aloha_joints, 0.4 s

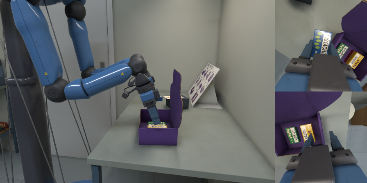R joints -8 7 106 -2 -93 5, 539 -160 121, 34 1 -94, 4 -100 1, 56. L joints -18 5 108 -16 -95 38, 521 137 129, 37 17 -91, 40 -92 0, 54. Torso joints 756. Base. Camera 527 -884 412, -9 97 -24, 100 9 0
[-0.316, 0.090, 1.886, -0.280, -1.652, 0.662, 0.58, -0.139, 0.113, 1.850, -0.039, -1.615, 0.092, 0.60, 0.756, 0.000, 0.000, 0.000]

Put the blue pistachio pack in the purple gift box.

[-0.478, 0.171, 1.765, -0.239, -1.589, 0.575, 0.55, -0.139, 0.115, 1.847, -0.038, -1.614, 0.091, 0.55, 0.756, 0.000, 0.000, 0.000]
